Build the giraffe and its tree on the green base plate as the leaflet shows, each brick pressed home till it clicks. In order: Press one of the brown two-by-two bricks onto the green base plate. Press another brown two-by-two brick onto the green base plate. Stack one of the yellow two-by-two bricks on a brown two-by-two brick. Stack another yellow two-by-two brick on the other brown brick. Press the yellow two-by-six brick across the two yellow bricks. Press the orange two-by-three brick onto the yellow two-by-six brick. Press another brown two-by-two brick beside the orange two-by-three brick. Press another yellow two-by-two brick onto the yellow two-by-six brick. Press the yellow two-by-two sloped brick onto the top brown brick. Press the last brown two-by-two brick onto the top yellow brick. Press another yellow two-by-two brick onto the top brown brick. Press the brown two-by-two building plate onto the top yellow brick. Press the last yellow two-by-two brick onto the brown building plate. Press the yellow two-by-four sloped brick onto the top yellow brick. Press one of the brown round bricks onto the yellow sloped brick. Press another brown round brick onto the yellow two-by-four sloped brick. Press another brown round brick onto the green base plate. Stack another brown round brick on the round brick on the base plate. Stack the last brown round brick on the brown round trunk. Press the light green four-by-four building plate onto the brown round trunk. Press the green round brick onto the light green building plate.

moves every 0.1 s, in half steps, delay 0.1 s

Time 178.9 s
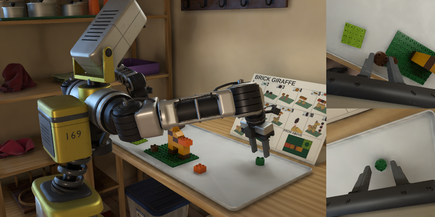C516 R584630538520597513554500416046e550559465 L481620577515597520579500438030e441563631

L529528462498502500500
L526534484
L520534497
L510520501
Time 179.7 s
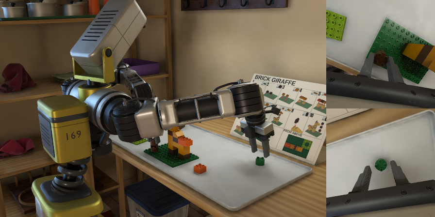C516 R584629539520597513554500416046e550559465 L487628572515597519578500438030e450567628

L500506500
L500508500
L500510500
L500514500
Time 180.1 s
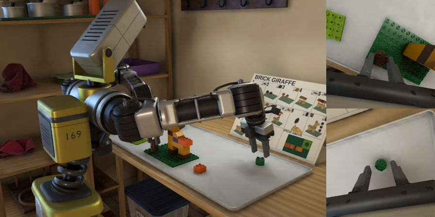C516 R583629538520597513554500416046e550559465 L487629572516597519578500438030e451568628

L500518500
L500518500
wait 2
L500508500
L500504500498500500512
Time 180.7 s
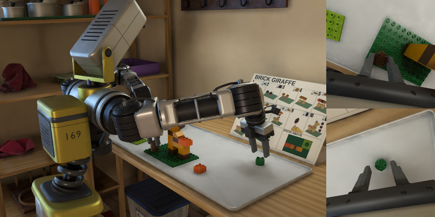C516 R583629538520597513554500416046e550559465 L487630572516597520578500438030e451569628

L500502500
hold
hold
L500496500
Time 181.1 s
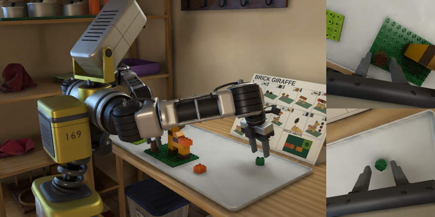C516 R583629539520597513554500416046e550559465 L487630572516597519578499438042e450569628

L498476502
L493456509500502502500
L474452532500506502500
L457460556498508502500e402476534
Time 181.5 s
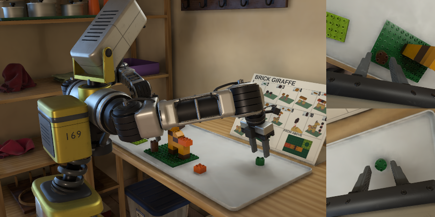C516 R584629538520597513554500416046e550559465 L484623575516597519577500436042e445565630

L456474577496510503500
L464488586496510503500
L461498592498510502500
L450502592499510504503
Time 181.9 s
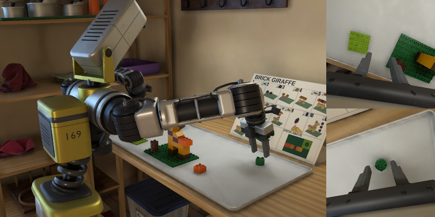C516 R584629539520597513554500416046e550559465 L475619594515598515572499431042e415566636

L436506588499512504500
L425510581498512502500
L417512572498510502500
L416514562499510504500
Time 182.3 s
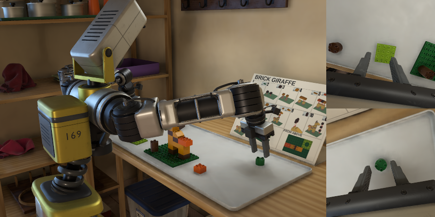C516 R583629539520597513554500416046e550559465 L460621612515598512566499425045e384572629

L419516558499510504500
L425518557499510504500
L436520560499510504500e440514446
L447520556499510504500e462514461
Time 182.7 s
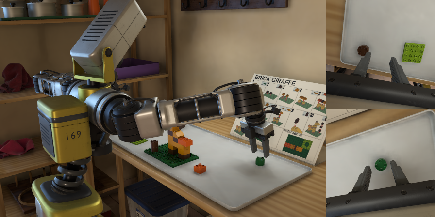C516 R583629538520597513554500416046e550559465 L444625625513599509560500420045e365575616

L467524539498510502500
L483526521500508502500
L491516509500504502500
hold
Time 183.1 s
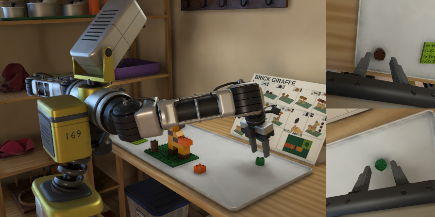C516 R584629538520597513554500416046e550559465 L439630631512599507555500417045e362575612

hold
L502500500
L502502500
L502514500500494500500
L500528500500488500500
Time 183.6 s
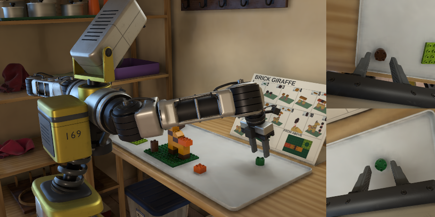C516 R584629539520597513554500416046e550559465 L439630631512599508556500417045e362575613

L500530500500490500500
L500524500500494500500
L500516500
L500508500500500500460
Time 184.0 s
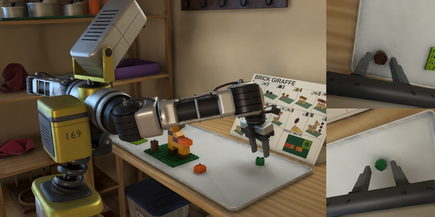C516 R583629539520597513554500416046e550559465 L439636631511599508561500421045e362575613

L500504500500500500460
L500504500500500500466
hold
hold
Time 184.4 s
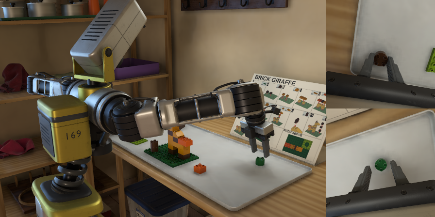C516 R583629538520597513554500416046e550559465 L439637631511599508561500421030e362574613

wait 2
L503484495
L512466486
L533462461
L552468440
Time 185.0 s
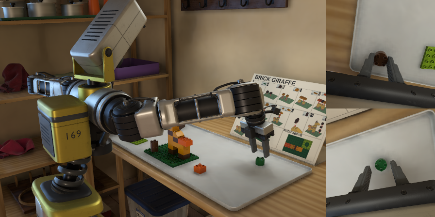C516 R583629538520597513554500416046e550559465 L442631626511599508561500421030e364574615

L561474433
L565480432
L570482436500502500500
L574484437
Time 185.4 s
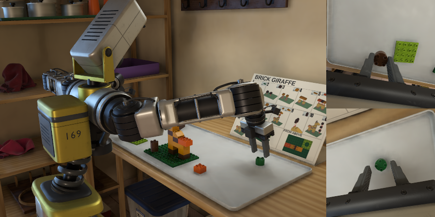C516 R583629539520597513554500416046e550559465 L458626610511599509560501420030e381572628

L573486433e616480548
L566486426e622472535
L557486419e624476523
L553488416e627478510
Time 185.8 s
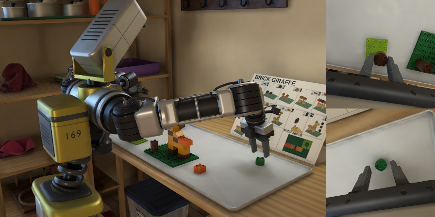C516 R584630538520597513554500416046e550559465 L471623596511599509560501420030e409567636

L551490416498502498500
L551490420
L550492428
L548498441500502500500
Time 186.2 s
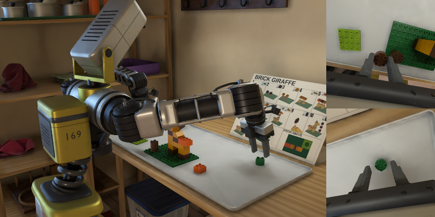C516 R584629539520597513554500416046e550559465 L483621577511599509560500420030e435563633

L535508461
L519516477
L507514491
hold
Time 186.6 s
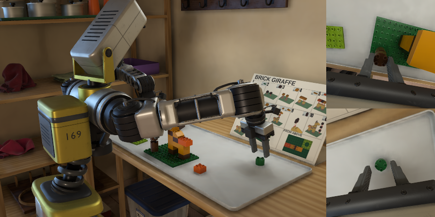C516 R584629539520597513554500416046e550559465 L487623572511599509559500419030e445564630

hold
hold
L500502500498502500500
L500506500
L500508500
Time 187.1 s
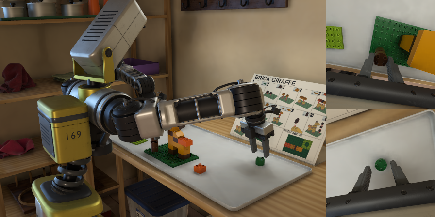C516 R584629539520597513554500416046e550559465 L487624572511599508558500419030e445565630

L500510500
L500514500
L500520500
hold
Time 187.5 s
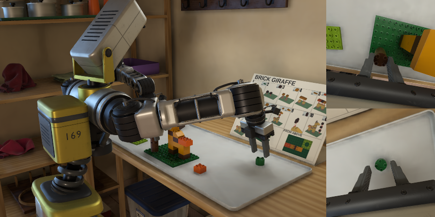C516 R583629538520597513554500416046e550559465 L487626572512599508558500419030e445566630

L498514500
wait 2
L500508500
L500502500498500500512
hold
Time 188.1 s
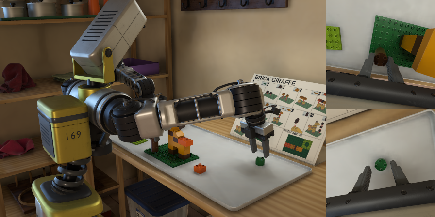C516 R584630539520597513554500416046e550559465 L487626572512599507558499419042e445566630

L500502500500500500500
hold
L500496500
L498478502
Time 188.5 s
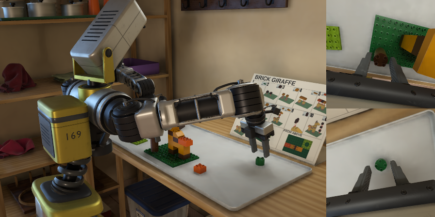C516 R584629539520597513554500416046e550559465 L487625572511599508558500419042e445566630

L495462509
L478466533499496504500
L462480560497492506512e420492521
L453498571495490507500e398504524
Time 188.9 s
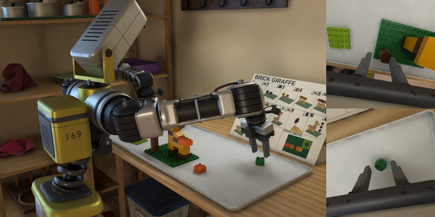C516 R583629539520597513554500416046e550559465 L481619581509599506561500421054e434563633

L454512573495490507511
L453522571495492507500
L455526571497492506512
L459528564497490506500
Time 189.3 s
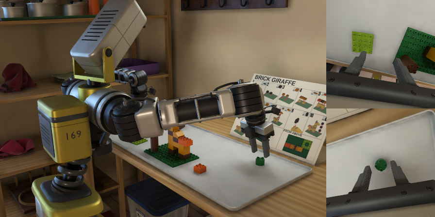C516 R583629539520597513554500416046e550559465 L473623595504600503566500425078e412568636

L465530553495490505500
L477530536497492505500
L488528518499494504500
L497518505498496502500
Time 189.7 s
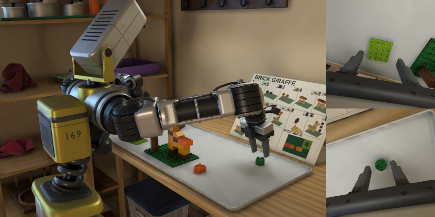C516 R583629539520597513554500416046e550559465 L467629603500600500570500429078e402571635

hold
hold
hold
L500520500
L500538500
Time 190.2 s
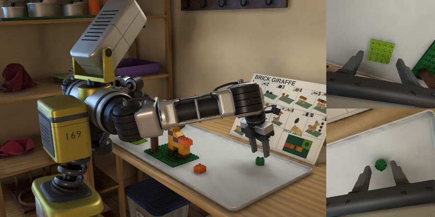C516 R584629538520597513554500416046e550559465 L467632604500600500571500430078e402572635

L500536502
L500526500
L500516500
L500510500500500500460
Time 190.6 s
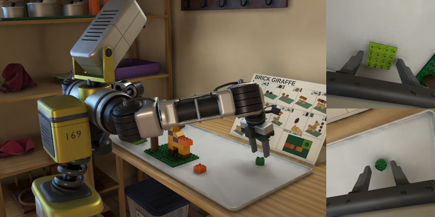C516 R583629539520597513554500416046e550559465 L467638604500600500571500430078e403574635

L500506500500500500460
L500502500500500500460
L500502500500500500490
L500502500500500500490
L500502500500500500490
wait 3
L500480498
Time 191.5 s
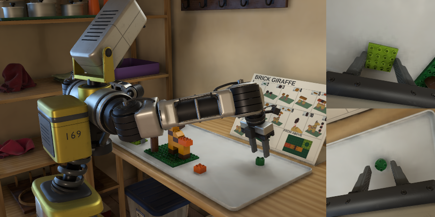C516 R583629538520597513554500416046e550559465 L467639604500600500571500430063e403574635

Re500500498 L505456491e506480501
L518440473500502500500
L532436453500508500500
L542442438500510500500
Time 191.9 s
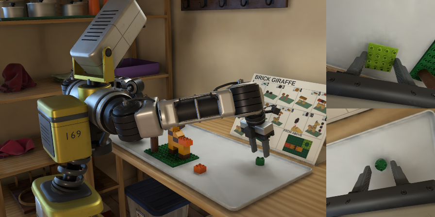C516 R583629538520597513554500416046e550559465 L470629600500600500570500429063e409569636

L545450429500508500500
L548460427500508500500
L548468425500510500500e603470484
L547480429498510500500e596474476
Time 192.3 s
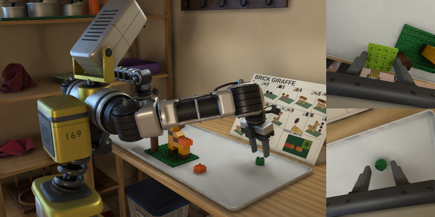C516 R584629539520597513554500416046e550559465 L481618582500600501564500423063e432563634

L542494438498508500500
L527514460498508500500
L511526480500506498500
L503520494
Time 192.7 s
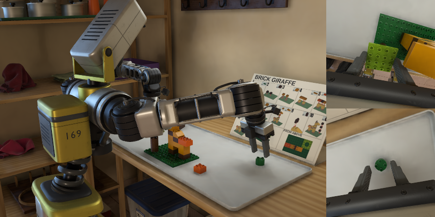C516 R584630538520597513554500416046e550559465 L487619573499600500560500420063e444563630

hold
hold
hold
R500514500500484500500 L500502502
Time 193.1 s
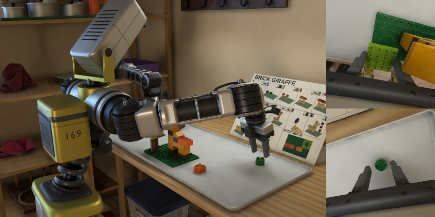C516 R583629539520597513554500416046e550559465 L487620572500600500559500419063e444563630

R498528500500472500500 L500504500
R500530500502478500500 L500508500
R500524500502486500500 L500510500500502500500
R498516500 L500516500
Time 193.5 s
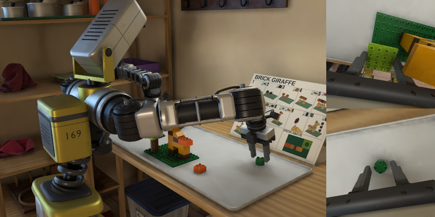C516 R583635538518597516567500425046e550562464 L487622572500600500559500419063e444564630

R500510500500498500460 L500522500
R500506502500500500460 L500522500
R500504502500500500460
R500504500498500500490
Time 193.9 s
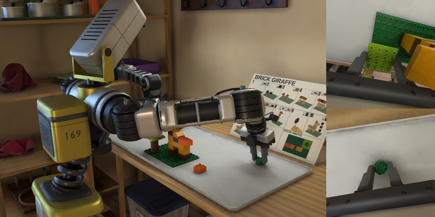C516 R583636539518597517567500426030e551563464 L487623572501600500559500419063e444565630

R500502500498500500490
R500502500500500500490
hold
hold
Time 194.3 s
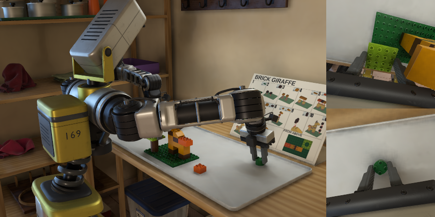C516 R583636539518597517567500426030e551563464 L487623572501600500559500419063e444565630

hold
L500510500
L500502500498500502511
hold
L500500500
hold
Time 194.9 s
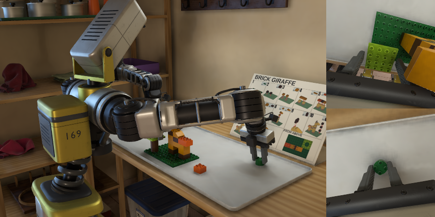C516 R583636539518597517567500426030e551563464 L487623572500600499559500419074e444565630

R500498500 L500496500
R498478500 L497480506
R488454504500502500500 L488464518
R457440508500508500500 L470462545
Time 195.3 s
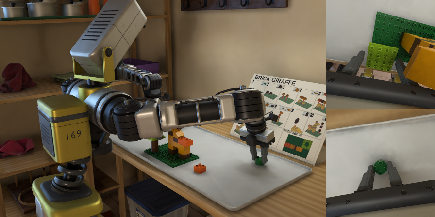C516 R583633539518597517567500426030e550561463 L487620573500600499559500419074e442563631

R427440510500512500500 L453472569
R410448509500514500500 L445480581
R402458504498516502500 L445484582
R397466500498516502500 L445486584
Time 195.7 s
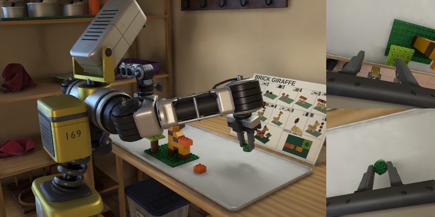C516 R564620541520597514559500419030e548553462 L475613591500600499559499419074e419564636

R395470501500516500500 L445488584502500500500
R395472501500516500500e489464520 L445492584
R395476501500516502500e488462528 L445494582
R393480501500516502500 L448498578
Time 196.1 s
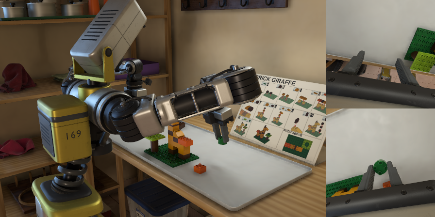C516 R541614541522597512549500413030e546546465 L463611609500600499559499419074e396568633

R393480503500514502500 L457502567
R394484505498514502500 L470512545
R392486511498516500500 L483518525
R394488519500516500500e465462584 L493514511
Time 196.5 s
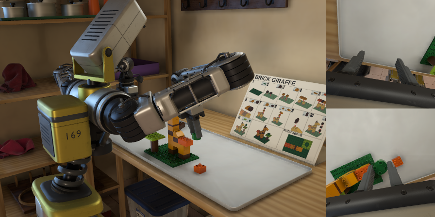C516 R517610542523597509538500408030e542539478 L456613620500600500559499419074e386570630

R397490527500516502500e458464587
R400496538500516502500
R408500551500516502500 L500500500
R423506569500514502500
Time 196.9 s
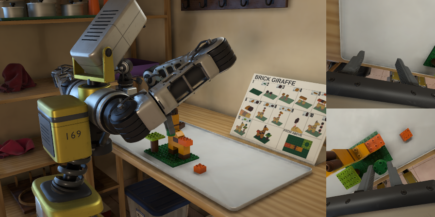C516 R498609549524597507528500404030e532533499 L456614620500600500559500419074e385570630

R439512583500514502500
R464520586502516500500
R485524579502516500500
R498528555502512500500
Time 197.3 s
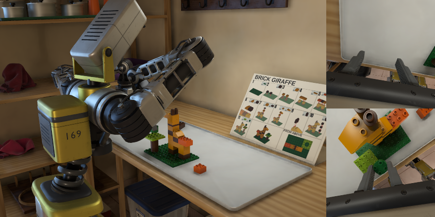C516 R487612566524597504516500401030e521537517 L456614620500600500559500419074e385570630

R504528530502508500500
R506518513
hold
R502502500500500500500
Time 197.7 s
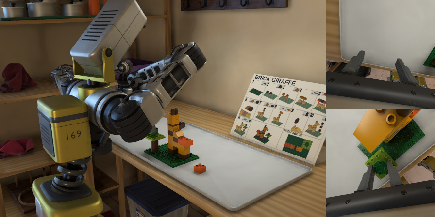C516 R487616572524597503511500401030e519539520 L456614620500600500559500419074e385570630

hold
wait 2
R500502500
R500506498
R500508498
